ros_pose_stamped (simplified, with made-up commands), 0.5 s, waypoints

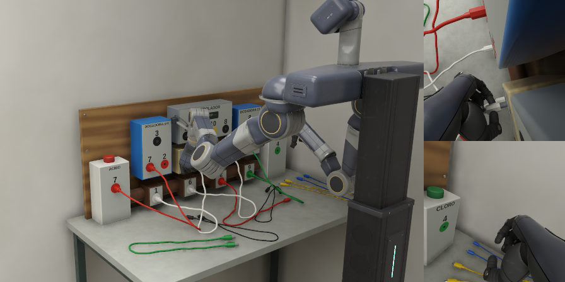R 511 -349 208, 40 -24 -88, 13 -94 31, 12, tips 17 28 106, 17 67 108, 6 43 74, -10 40 66, -21 39 59. L 658 90 151, 41 -57 -71, 15 -73 67, 3, tips 15 -35 105, 18 -59 108, 7 -46 62, -10 -44 55, -23 -42 50. Base. Camera -866 1221 769, 75 -61 -26, -63 -78 1
right_pose: {position: {x: 0.5107, y: -0.3494, z: 0.2076}, orientation: {x: 0.966, y: 0.096, z: 0.193, w: 0.143}}
right_gripper: {position: 0.0124}
right_thumb: {thumb_x: 0.0169, thumb_y: 0.0277, thumb_z: 0.1062}
right_index: {index_x: 0.0174, index_y: 0.0667, index_z: 0.1076}
right_middle: {middle_x: 0.0061, middle_y: 0.0435, middle_z: 0.0739}
right_ring: {ring_x: -0.0098, ring_y: 0.0400, ring_z: 0.0660}
right_little: {little_x: -0.0212, little_y: 0.0392, little_z: 0.0592}
left_pose: {position: {x: 0.6581, y: 0.0902, z: 0.1506}, orientation: {x: 0.913, y: 0.146, z: 0.172, w: 0.340}}
left_gripper: {position: 0.0027}
left_thumb: {thumb_x: 0.0149, thumb_y: -0.0347, thumb_z: 0.1052}
left_index: {index_x: 0.0181, index_y: -0.0591, index_z: 0.1083}
left_middle: {middle_x: 0.0067, middle_y: -0.0457, middle_z: 0.0617}
left_ring: {ring_x: -0.0100, ring_y: -0.0438, ring_z: 0.0552}
left_little: {little_x: -0.0225, little_y: -0.0424, little_z: 0.0504}
base: {forward: 0.0000, left: 0.0000, turn_left: 0.000}

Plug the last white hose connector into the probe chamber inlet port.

right_pose: {position: {x: 0.5103, y: -0.3493, z: 0.2078}, orientation: {x: 0.966, y: 0.096, z: 0.192, w: 0.143}}
right_gripper: {position: 0.0126}
right_thumb: {thumb_x: 0.0170, thumb_y: 0.0277, thumb_z: 0.1062}
right_index: {index_x: 0.0173, index_y: 0.0665, index_z: 0.1075}
right_middle: {middle_x: 0.0061, middle_y: 0.0437, middle_z: 0.0739}
right_ring: {ring_x: -0.0099, ring_y: 0.0399, ring_z: 0.0659}
right_little: {little_x: -0.0210, little_y: 0.0392, little_z: 0.0592}
left_pose: {position: {x: 0.6674, y: 0.0907, z: 0.1517}, orientation: {x: 0.912, y: 0.146, z: 0.174, w: 0.340}}
left_gripper: {position: 0.0000}
left_thumb: {thumb_x: 0.0203, thumb_y: -0.0595, thumb_z: 0.0895}
left_index: {index_x: 0.0242, index_y: -0.0330, index_z: 0.0885}
left_middle: {middle_x: 0.0067, middle_y: -0.0452, middle_z: 0.0623}
left_ring: {ring_x: -0.0110, ring_y: -0.0439, ring_z: 0.0547}
left_little: {little_x: -0.0222, little_y: -0.0423, little_z: 0.0505}
base: {forward: -0.0002, left: 0.0000, turn_left: 0.000}
